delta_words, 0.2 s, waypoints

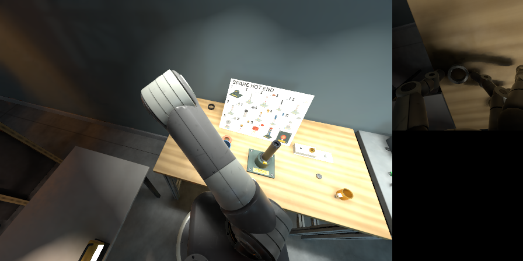R -98 783 563, 0 100 0, 86 0 -51, 60, tips 0 -43 176, 30 125 156, 0 41 177, -30 123 159. Base. Head 4 55. Camera 1606, 0 82 58, 100 0 0

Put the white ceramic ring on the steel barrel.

R down 1 tipaway 0 close 2t500502500i500500500m500498501r500502498 B500500500
